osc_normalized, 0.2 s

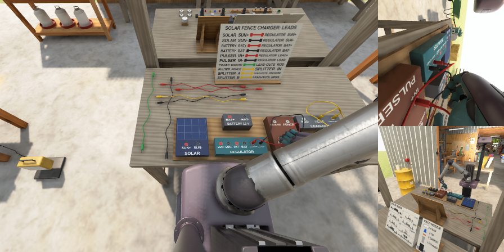R 319 -311 963, 77 15 -62, -17 99 3, 16, tips 17 25 107, 17 69 108, 6 43 76, -10 40 66, -21 39 59. Base. Head 0 62. Camera 6 151 1643, 47 0 -88, 0 -100 0

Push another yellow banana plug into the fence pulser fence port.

[0.020, 0.083, 0.244, -0.055, 0.029, -0.099, 0.67, 0.000, 0.000, 0.000, 0.000, 0.000, 0.000, 0.000, 0.000, 0.000, 0.000, 0.000, 0.000, 0.000, 0.000, 0.000, 0.000, 0.000, 0.000, 0.000, 0.000]
